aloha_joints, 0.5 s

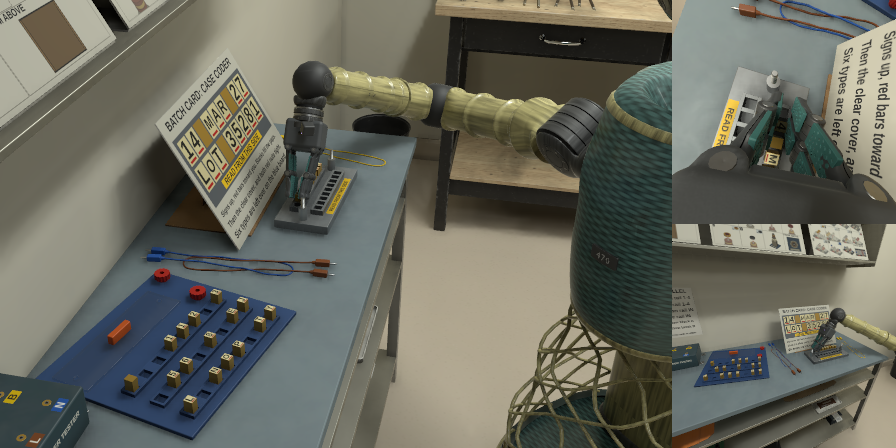R joints 150 108 50 122 99 85 -23, 538 -534 62, 38 37 -85, 69 -72 0, 15. Torso joints 451. Base. Camera 1295 830 939, -45 -72 -52, -85 53 1
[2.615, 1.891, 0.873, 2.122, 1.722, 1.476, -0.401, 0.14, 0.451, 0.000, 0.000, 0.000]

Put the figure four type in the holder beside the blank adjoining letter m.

[2.615, 1.892, 0.872, 2.121, 1.722, 1.476, -0.403, 0.27, 0.451, 0.000, 0.000, 0.000]
